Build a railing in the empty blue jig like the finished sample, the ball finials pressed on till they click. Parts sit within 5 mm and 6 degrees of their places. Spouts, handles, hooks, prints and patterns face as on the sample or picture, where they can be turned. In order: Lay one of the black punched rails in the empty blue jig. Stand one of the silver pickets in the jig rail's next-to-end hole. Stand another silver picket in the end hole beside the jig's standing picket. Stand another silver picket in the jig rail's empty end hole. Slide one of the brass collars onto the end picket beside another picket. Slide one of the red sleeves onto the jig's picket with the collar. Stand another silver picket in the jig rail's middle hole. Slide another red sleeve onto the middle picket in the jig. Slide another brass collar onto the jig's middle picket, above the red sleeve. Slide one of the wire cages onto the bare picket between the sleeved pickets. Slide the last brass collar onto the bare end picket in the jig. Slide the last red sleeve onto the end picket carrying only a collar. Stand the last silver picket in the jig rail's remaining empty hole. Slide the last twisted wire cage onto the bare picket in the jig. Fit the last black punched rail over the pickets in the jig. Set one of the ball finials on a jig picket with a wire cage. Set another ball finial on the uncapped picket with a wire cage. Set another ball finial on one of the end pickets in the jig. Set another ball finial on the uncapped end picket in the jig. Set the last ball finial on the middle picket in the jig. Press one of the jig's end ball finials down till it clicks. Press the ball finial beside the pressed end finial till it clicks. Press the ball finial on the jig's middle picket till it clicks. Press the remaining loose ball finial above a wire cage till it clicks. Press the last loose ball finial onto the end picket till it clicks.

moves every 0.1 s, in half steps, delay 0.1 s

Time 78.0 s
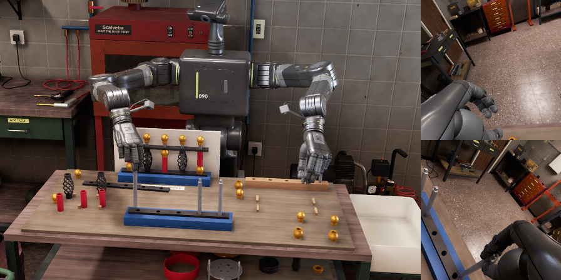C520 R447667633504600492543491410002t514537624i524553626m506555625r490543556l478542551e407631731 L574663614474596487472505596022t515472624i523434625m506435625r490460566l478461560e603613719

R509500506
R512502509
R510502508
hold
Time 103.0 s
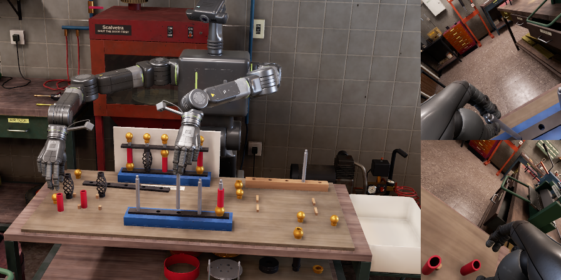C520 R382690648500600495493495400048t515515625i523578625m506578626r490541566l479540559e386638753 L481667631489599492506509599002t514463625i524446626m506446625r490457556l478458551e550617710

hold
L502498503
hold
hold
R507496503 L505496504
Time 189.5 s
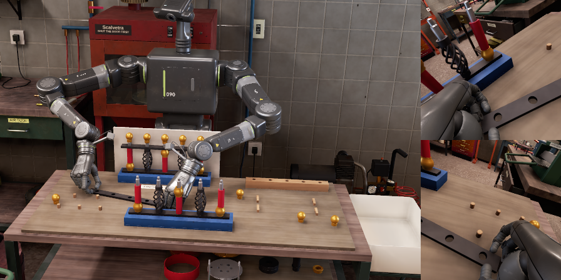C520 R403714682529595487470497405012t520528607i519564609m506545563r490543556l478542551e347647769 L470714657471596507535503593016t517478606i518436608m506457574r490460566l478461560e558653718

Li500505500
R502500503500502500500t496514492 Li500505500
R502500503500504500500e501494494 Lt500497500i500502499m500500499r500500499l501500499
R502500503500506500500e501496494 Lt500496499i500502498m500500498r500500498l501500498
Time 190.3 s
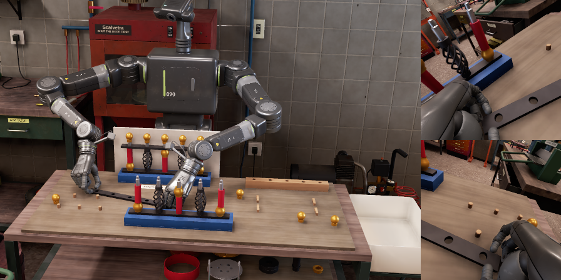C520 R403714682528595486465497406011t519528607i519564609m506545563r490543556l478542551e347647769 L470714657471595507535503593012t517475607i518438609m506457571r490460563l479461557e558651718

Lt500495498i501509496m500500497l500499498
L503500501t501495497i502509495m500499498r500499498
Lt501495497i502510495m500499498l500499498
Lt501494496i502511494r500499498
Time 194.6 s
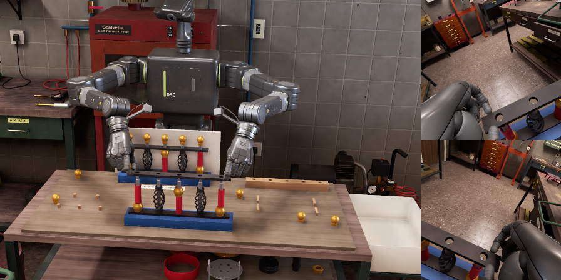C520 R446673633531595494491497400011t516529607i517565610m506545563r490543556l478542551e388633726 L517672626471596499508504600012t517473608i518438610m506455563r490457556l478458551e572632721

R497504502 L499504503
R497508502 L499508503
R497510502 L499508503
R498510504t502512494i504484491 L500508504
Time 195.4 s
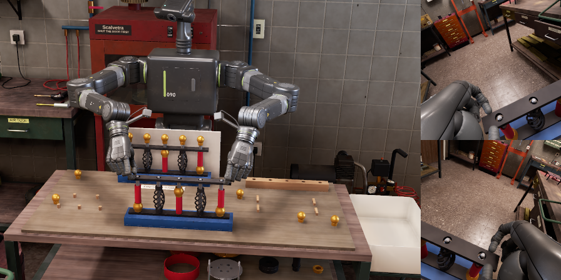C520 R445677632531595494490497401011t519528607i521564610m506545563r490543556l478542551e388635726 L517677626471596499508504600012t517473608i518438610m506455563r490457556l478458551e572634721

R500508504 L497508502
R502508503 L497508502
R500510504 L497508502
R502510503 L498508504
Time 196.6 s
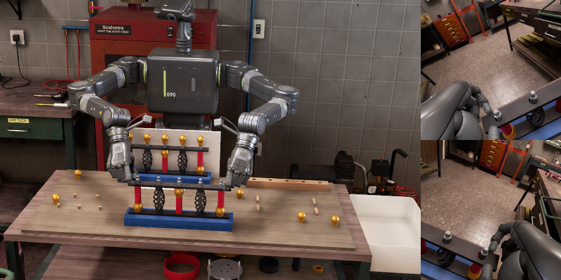C520 R445682632531595494490497401011t519528607i521564610m506545563r490543556l478542551e388638726 L517681626471596499508504600012t517473608i518437610m506455563r490457556l478458551e571636721

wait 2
R500496504t500507497i499492495 L498496504t499494497i501508496
Rt500500499i500499500 Lt500500499i500501500
Rt500499500i500501500 Lt500501500i500499500
R499496503t500498500i501502500 Lt500502500i500498500
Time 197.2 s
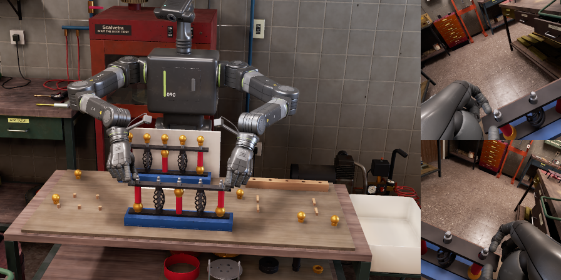C520 R446682633531595494491496400011t519528607i521564610m506545563r490543556l478542551e388638726 L517681626471596499508504600012t517473608i517437610m506455563r490457556l478458551e572636721

Rt500497500i501503500 Lt500503500i500497500
Rt499494500i499507499m500499504r500499502l500499501 Lt499506500i499492499m500501504r500501502l500501501
Rt498494501i497508499m500500506r500498506l501498505 Lt500506499i499491498m500502507r500500504l501502505
Rt498496500i496505499m500500506r500500505l500499504 Lt500503499m500502508r500501504l500501504
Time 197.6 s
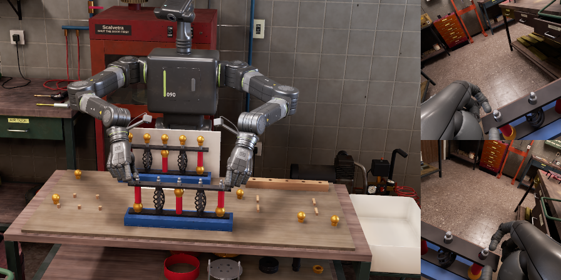C520 R446681633531595494491496400018t518523607i521569609m506544565r490542557l478541551e388638726 L517681626471596499508504600020t516478608i517432609m506456565r490457557l478459552e571636721

R499498503i497502499m500500506r500499503l500500504 Lt501500499i500497499m500500506r500503504l501502504
Ri498500499m500499505r500500502l501499504 Lt500498499m500499504r500502504l501502503
Rr500500502l501499504 Li500501500r500501504l501501503
Rm500500502r500500502l501499503 Lm500500502r500499503
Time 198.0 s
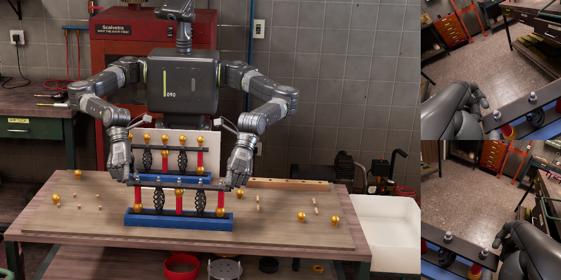C520 R446681633531595494491496400023t517521607i517573608m506544573r490541562l478539557e388638726 L517681626471596499508504600023t517479607i517427608m506456573r490460563l479461557e571636721

R499486503r500500502 L499486503r500500502l500500501
R499468503r500500502 L499468503r500500502l500500501
R496446505r500500502 L499448506l500500501
R492432510 L501436509
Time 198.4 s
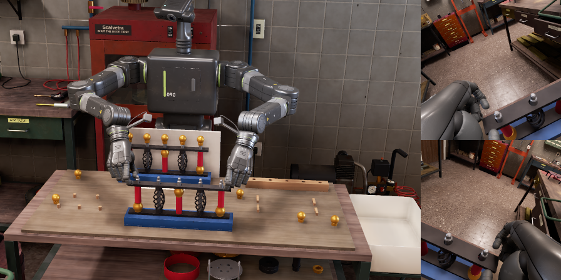C520 R446678633531595494491496400023t517521607i517573608m506544574r490541565l479539559e388636726 L517678626471596499508504600021t516478606i517428608m506456574r490460566l479461559e572634721

R482432528499498503500r500499501 L500434512500500493500
R467444553501494509500 L501442516499500484500
R449470577499490517500e430474539 L498452520497500473500
R437494591499486524500 L497460521496498467500
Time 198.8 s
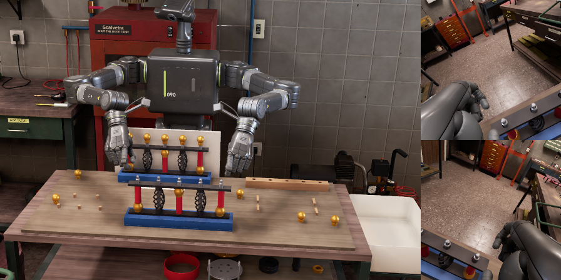C520 R442667639528596494493496400023t517521607i517573608m506544574r490540566l479539559e379630730 L518667628477597499508503600021t516478606i517428608m506456574r490459566l479461559e572628721

R432516599499484529500 L498464523496498467500
R433532601498482532500 L499470524495498470500
R440544594499484529500 L502486522496498479500
R449550584500486523500 L504506518
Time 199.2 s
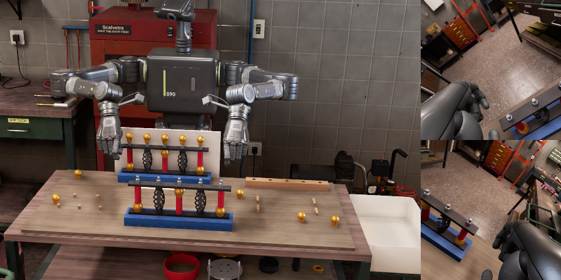C520 R428671657510599494505494400023t517521607i517573608m506544574r490540566l479539559e365630742 L518661632497600495508505600021t516478606i517428608m506456574r490459566l479461559e571622721

R460546565501490516500 L506518513
R473542543
R486530523e486506516 L499504503
Le497494499
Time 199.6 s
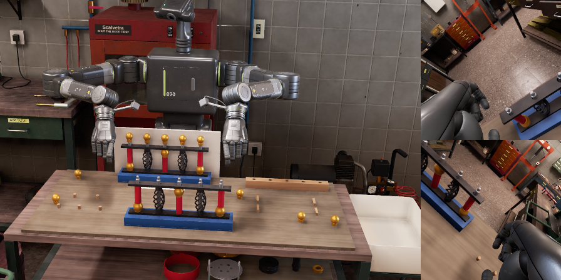C520 R421679668501600494511494401023t517521607i517573608m506544574r490540566l479539559e358633748 L519663634500600495508505600021t516478606i517428608m506456574r490459566l479461559e572623721

R499504503
R501496502
hold
hold
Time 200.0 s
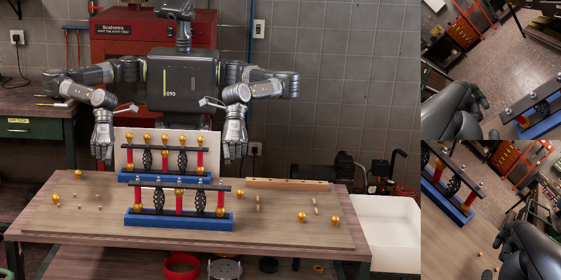C520 R420681668501600495511495401023t517521607i517573608m506544574r490540566l479539559e358632749 L519663634500600495508505600021t516478606i517428608m506456574r490459566l479461559e572622721

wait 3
L499498503
hold
hold
Lt500501502i500499502
Lt501505508i500492510m499499511
Lt501516516i501479516m499487533
Lt502527515i505472513m499456547
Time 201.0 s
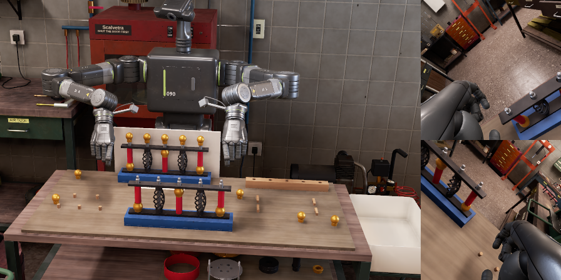C520 R420681668501600495511495401023t517521607i517573608m506544574r490540566l479539559e358632749 L518663634500600495508505600027t517482612i516422615m505457581r490459566l479461559e572622721

Lt498528507i507478505m501443537
Lt499517501i503492501m501452516
R499496503 Lt498507499i503496499m501475502
Lt499502500i502498500
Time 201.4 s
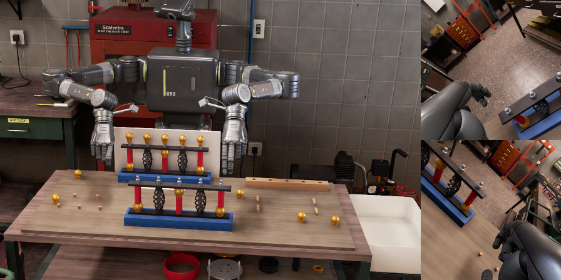C520 R420681668501600495511495401023t517521607i517573608m506544574r490540566l479539559e358632749 L518663634500600495508505600096t516511623i522396625m506399626r490459566l479461559e572622721

Lt499501500
R501498502
hold
Ri500500502m500500501
Rt501496507i500506509m499500510
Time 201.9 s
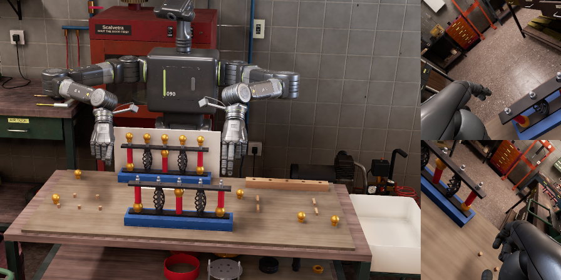C520 R420681668501600495511495401023t517521607i517573608m506544574r490540566l479539559e358632749 L518663634500600495508505600096t515512623i524394624m506394625r490459566l479461559e572622721

Rt502485515i501519516m499509530
Rt500474516i505528514m499538546
Rt500473509i505522506m501553539
Rt499482502i503512500m501550520
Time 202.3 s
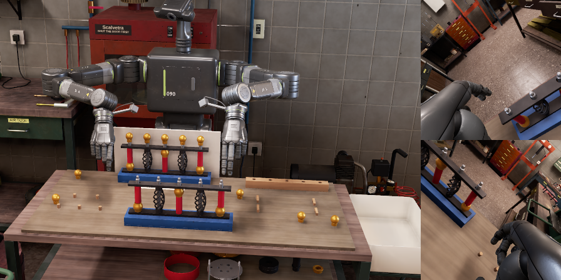C520 R420681668501600495511495401078t518496624i520601625m505576622r490540566l479539559e358632749 L518663634500600495508505600096t515512623i524394624m506394625r490459566l479461559e572622721

Rt498492499i503504499m501529503
Rm500513499
Rm500505499
R495498508t499505501i501492501m500495500 L504498510t500495501i500507501m500505500
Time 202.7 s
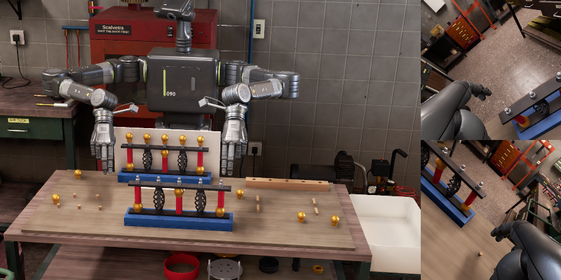C520 R420681668501600495511495401096t516488623i523605624m506605625r490540566l479539559e358632749 L518663634500600495508505600096t515512623i524394624m506394625r490459566l479461559e572622721

R483498522t499511501i501486501m500488500 L507500526t500490501i500513501m500510500
R467498542t499515501i500486501m500488500 L514508545t500489501i500514501m500512500
R451500561t500513500i500488500m500488500 L519518568t500487500i500511500m500512500
R439504576t500511500i500490500m500488500 L523532582t500488500i500511500m500512500
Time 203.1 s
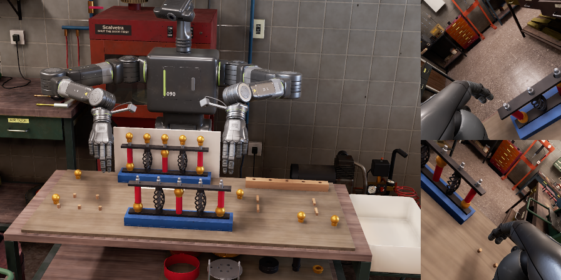C520 R415681674501600494511494401072t515503625i524589626m506592625r490540566l479539559e353632755 L520665641500600495508505600076t515499624i524410626m506407625r490459566l479461559e578623725

R429508587t500505500i500496500m500494500 L527544592t500496500i500499500m500503500
R423512593t500505500i500497500m500495500 L529554595t500494500i500502500m500503500r500500499e562518551
R421514592m500499500 L529562595t500499500m500502500r500501500e559518553
R422520591t500501500i500499500m500498500 L527568592t500496500m500505500
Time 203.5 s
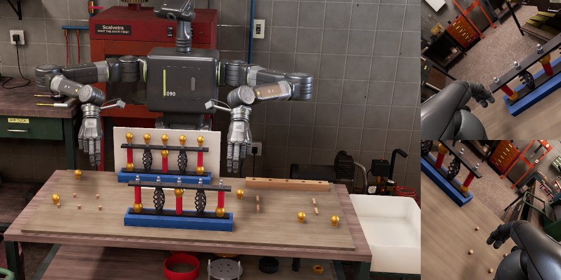C520 R401683691501600494511494401059t515510624i524583626m506584625r490540566l479539559e343633776 L525675658500600495508505600063t515491624i524414626m506413625r490460566l479461559e590627735

R424526590t500501500i500499500 L525574586t500501500i500499500m500501500
R431532586t500506500i500497500m500496500r500500499l500500499 L521574576t500495500i500501500m500502500r500500499
R439540576t500501500i500499500m500499500r500500501l500500501 L519576564t500499500m500502500r500499500
R452544558 L514568545t500498500i500501500m500502500
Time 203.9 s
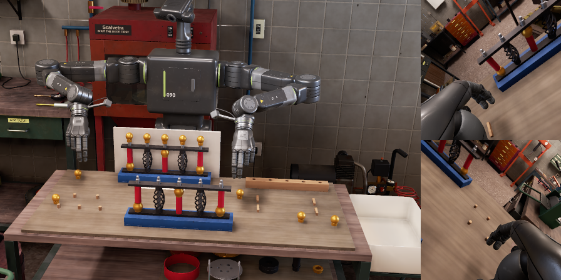C520 R388689707501600494511494401053t515513624i524581626m506581625r490540565l479539559e339633798 L530689673500600495508505600058t515489624i524415626m506416625r490460566l479461559e598633743

R468542536i500501500r500500501l500500501 L509556525t500494500i500503500m500504500r500500499l500499499
R484532517 L504538510t500501500i500499500m501500500r500500501l501500500
R494520506 L503520501t500501500i500502500m501500500l500500501
Lm500499500r500500501l500500501
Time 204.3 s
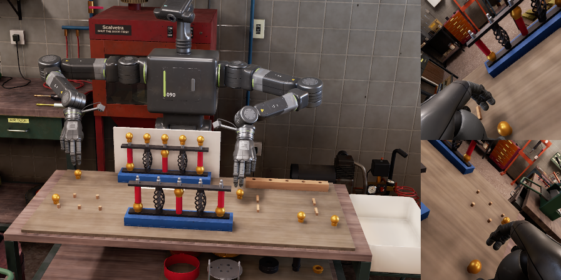C520 R383695712501600494511494401056t515511624i524582626m506582625r490540567l478539560e339633804 L531697677500600495508505600055t515487625i524416626m506418626r490460566l479461559e599636745

hold
hold
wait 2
R502498499
R501500497 L501500497
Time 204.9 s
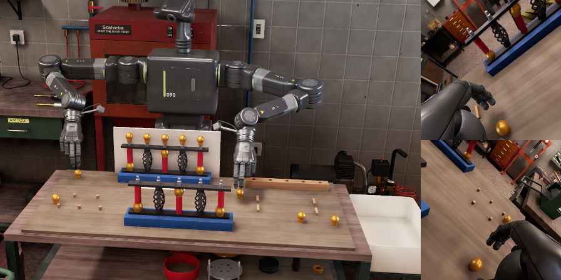C520 R383696712501600495511495401056t515511624i524582626m506582625r490540567l478539560e339633804 L531697676500600495508505600056t515489625i524418626m506418626r490460566l478461560e599636745

hold
hold
hold
R502510499t500502500i500498500m500498500 L503518501t500498500i500502500m500503500
R503524498t500505500i500495500m500495500 L507536500t500495500i500505500m500505500e496508498
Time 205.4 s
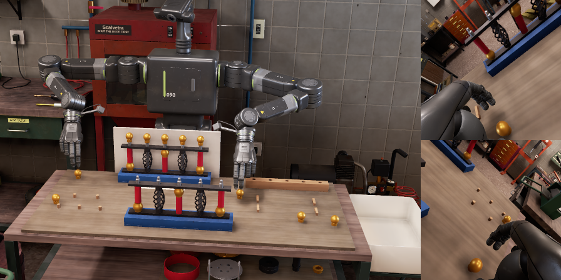C520 R383696712501600495511494401056t515511624i524582626m506582625r490540567l478539560e339633804 L531698676500600495508505600056t515489625i524418626m506418626r490460566l478461560e599636745

R502540496 L510548501m500505500
R502542496t500505500i500495500m500495500 L509542499t500496500i500505500m500505500
R501540497t500504500i500495500m500495500 L506528501t500496500i500506500m500505500
R501530497t500504500i500494500m500495500 L503512501t500496500i500506500m500505500
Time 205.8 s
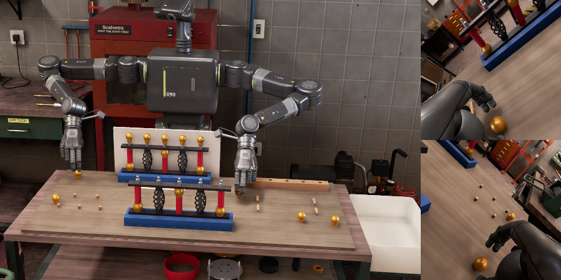C520 R383704711501600495511495401043t515517625i524575626m506575625r490540567l478539560e339634801 L532706676500600495508505600043t515483625i524425626m506425626r490460566l478461560e599639745

R502516499t500504500i500494500m500495500 Lt500496500i500506500m500505500
Rt500504500i500494500m500495500 Lt500496500i500506500m500505500
Rt500504500i500494500m500495500 Lt500496500i500506500m500505500
Rt500505500i500494500m500495500 Lt500495500i500506500m500505500
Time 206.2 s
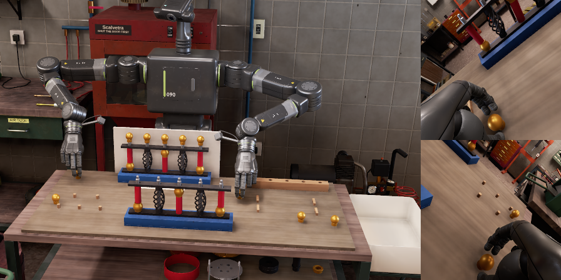C520 R383707711501600495511495401033t515521625i524568626m506570626r490540567l478539560e339634800 L532707676500600495508505600033t515479625i524432626m506431626r490460566l478461560e599639745

R500498500t500505500i500494500m500495500 Lt500495500i500506500m500506500
Rt500505500i500494500m500495500 Lt500495500i500506500m500506500
Rt500505500i500494500m500495500 Lt500495500i500507500m500506500
Rt500501500i500499500m500495500 Lt500499500i500502500m500506500
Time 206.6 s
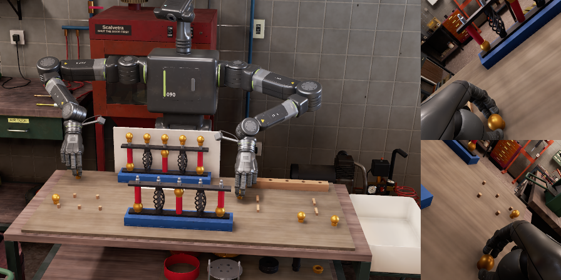C520 R383707711501600495511495401022t515526625i524562626m506564626r490540567l478539560e339634800 L532707676500600495508505600021t515474625i524438626m506437626r490460566l478461560e599639745

Rt500503499i500497499m500499499 Lt500496499i499503499m500501499
Rt501508498i499496498m500498498r500500498l501500499 Lt500491498i499504498m500502498r500500498l501500499
Rt501513497i499494498m500496498r500500497l501500497 Lt501487497i499506498m500503498r500500497l501500497
Rt501510498i499495499m500496499r500500497 Lt501490497i499505498r500500497
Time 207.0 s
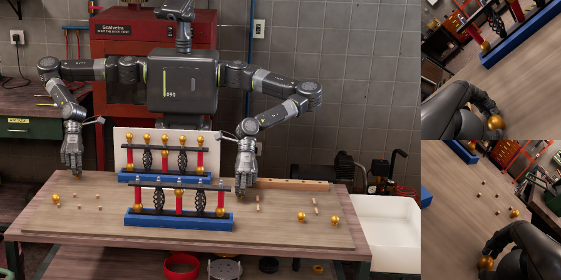C520 R383707711501600495511495401019t515527624i524560625m506563625r490540565l479539559e339634800 L532707676500600495508505600019t515473625i524439626m506439625r490460565l479461559e599639745

Rr500500497l501500497 Lr500500497l501500497
Ri499494498m500496498r500500497l501500497 L500490500t501491498i499506498r500500497
Rt501510498r500500497 L500474500m500504498r500500497l500500498
Rm500496498r500500497l500500498 L497452495t501490498r500500497l500500498
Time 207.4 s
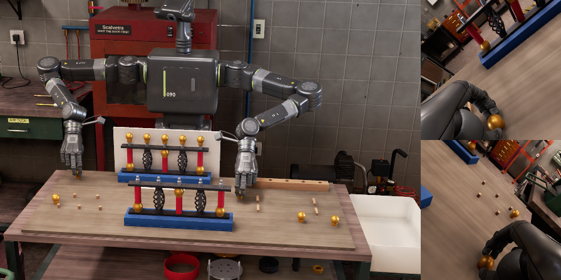C520 R383707711501600495511495401019t515527625i524560626m506562625r490540561l479539555e339634800 L532705676500600495508505600019t515473624i524440626m506439625r490460561l479461555e599638745

Rr500500497l500500498 L492434486r500500497l500500498
Rt501511497l500500498 L482422471t502489497m500504498l500499498
Rr500501498l500501498 L471414454t502488497i499506498m500505498r500499498l500499498e472466463
L460414440t502487497i499507498r500499498l500499498e458462448
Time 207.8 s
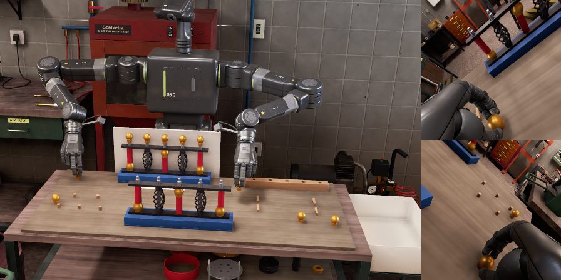C520 R383706711501600495511495401019t515528625i524560625m506563625r490540559l479539553e339634800 L530694673500600495508505600019t515473624i524440626m506439625r490460559l479460553e597634742

Rm500495498r500501499l500501499 L453418428
Rt501511497r500501499l500501499 L450426423r499499499l500499499
Rt501512497i499494498 L449428421
Rr499501499l500501499 L448432420
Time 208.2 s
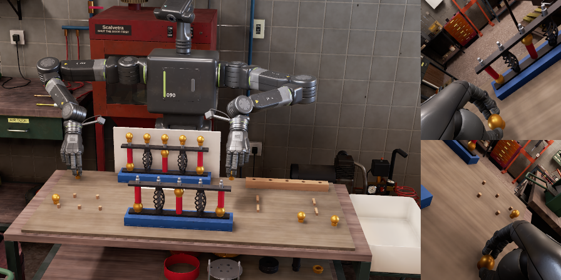C520 R383707711501600495511495401019t515528624i524560625m506563625r490541557l478541551e339634800 L520677657500600496508504600018t516473624i525440626m506439625r490459557l478459551e586628731

Ri499493498r499501499l500501499 L445436416i498507498r500498499
L447442415e415472447
L446446413e411472452
L450454420
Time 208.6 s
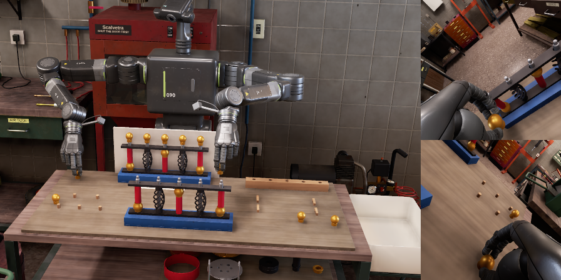C520 R383707711501600495511495401018t515528624i525560625m506563625r490542556l478542551e339634800 L509666641500600496508504600019t516473624i524439626m506439625r490457556l478459551e570623721

L455468431
L465478444
L474486458
L486492473
